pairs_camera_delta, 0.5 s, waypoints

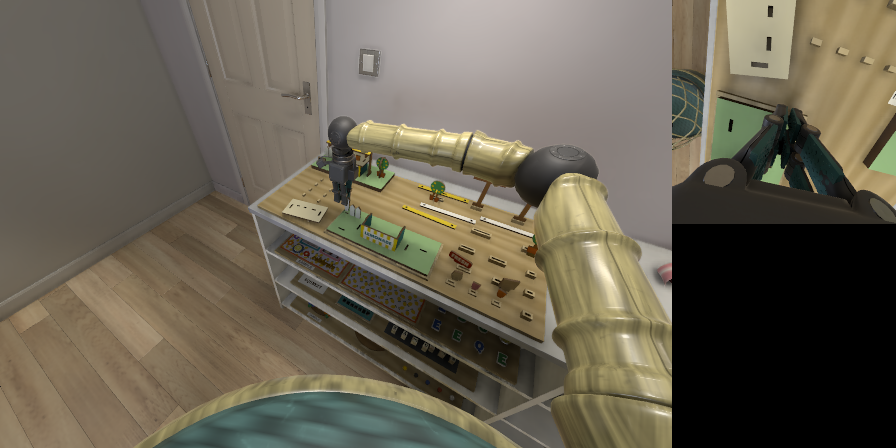R 21 -89 872, 0 72 70, 53 -59 61, 5. Base. Head 9 44. Camera 630, 0 -72 -69

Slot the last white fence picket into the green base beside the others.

position x=+0 y=+3 z=+1 rotation rx=+0.0 ry=-0.1 rz=-0.1 grip=-5 | base forward=+0 left=+0 turn_left=+0.0 | head pan=+0.9 tilt=+0.0
